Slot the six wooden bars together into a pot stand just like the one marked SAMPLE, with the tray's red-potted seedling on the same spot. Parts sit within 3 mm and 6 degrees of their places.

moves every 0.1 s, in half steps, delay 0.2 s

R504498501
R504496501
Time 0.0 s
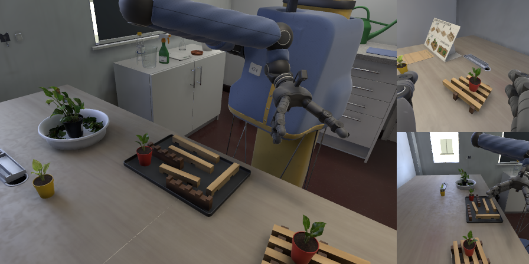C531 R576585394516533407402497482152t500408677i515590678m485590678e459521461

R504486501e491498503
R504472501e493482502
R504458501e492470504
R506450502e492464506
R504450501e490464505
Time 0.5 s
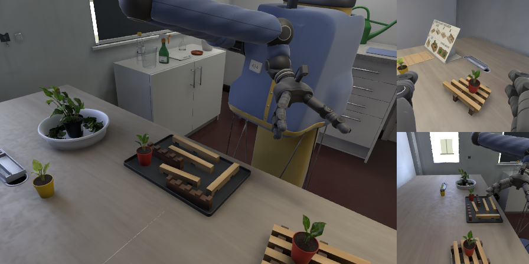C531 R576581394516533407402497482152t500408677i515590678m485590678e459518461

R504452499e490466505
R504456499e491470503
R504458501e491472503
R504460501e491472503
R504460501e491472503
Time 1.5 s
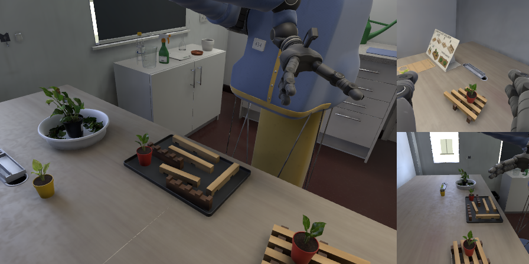C531 R576558394516533407402497482152t500408677i515590678m485590678e460495461

R504468501e489480501
R504480501e489492501
Re491506501
hold
hold
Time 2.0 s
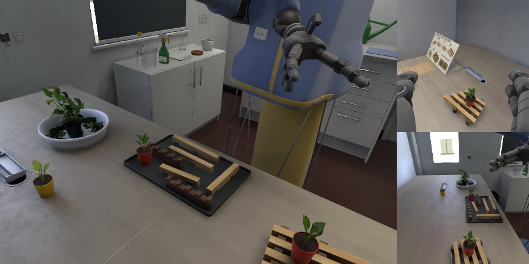C531 R576550394516533407402497482152t500408677i515590678m485590678e460486461

hold
hold
R492504498506504496500t500506500i500494500m500494500e484488518
R477512495513510487500t500512500i500488500m500488500e477468533
R453522489522520476500i500489500m500489500e461482542
R432534484534530467500t500510499i500490499m500490499e443512547
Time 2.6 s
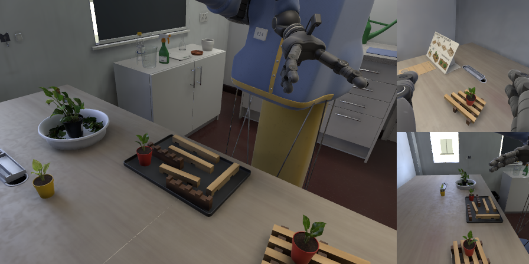C531 R575551393515535407401499483152t500409677i515589678m485589678e459484462

R419542483538536460500t500507499i500490499m500490499e435528551
R414548485539540458500t500507500i500489500m500489500e438534549
R416554488536544459500t500506500i500488500m500488500e447534542
R419556491534546460500t500507500i500488500m500488500e449536540
R422560496534546460500t500507500i500488500m500488500
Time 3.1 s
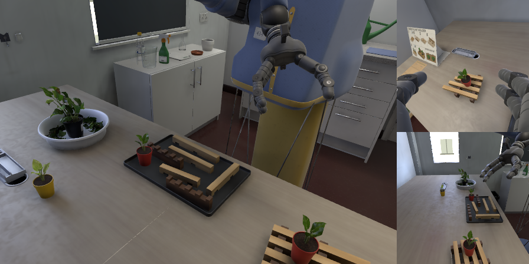C531 R556562390505557418406531515123t500425676i515570678m485570678e447485473

R424562501532548460500t500508500i500488500m500488500
R425566505530548459500t500508500i500488500m500488500
R428570508530548459500t500509500i500488500m500488500
R431574513530550459500t500509500i500488500m500488500
R433576518529550461500t500510500i500488500m500488500
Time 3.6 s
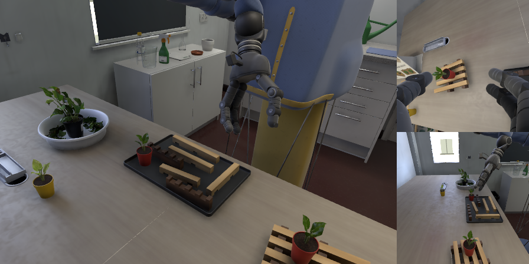C531 R533580390500578437442551563094t500436677i515553678m485553678e435498484

R436580524529548461500t500509500i500490500m500490500
R436582528532548460500t500511500i500495500m500495500e456578564
R438584530534548460500t500512500i500497500m500497500e463574562
R438584530532548464500t500512500i500498500m500498500
R438586529534550467500t500502499i500496499m500496499
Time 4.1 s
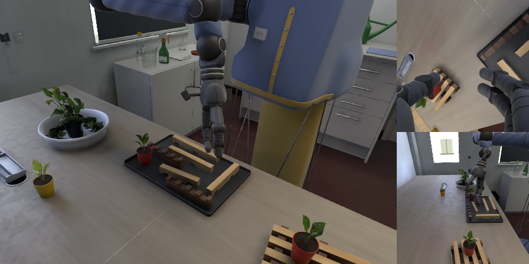C531 R514603397510591460499541591065t500450677i515537678m485537678e423519499

R440586529535548469500t500511498i500489498m500489498
R450586524533540477500t500503500i500498500m500498500
R463582518526532483500t500514498i500493499m500493499
R482562509513518492500t500499501i500506501m500506501
R496540505505506497500
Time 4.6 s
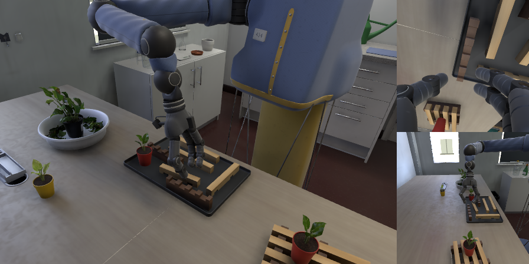C531 R498627405526595481548504588044t500464676i515530677m485530677e417538511

R501516503i500506501m500506501
R502504501499500502500
hold
hold
hold
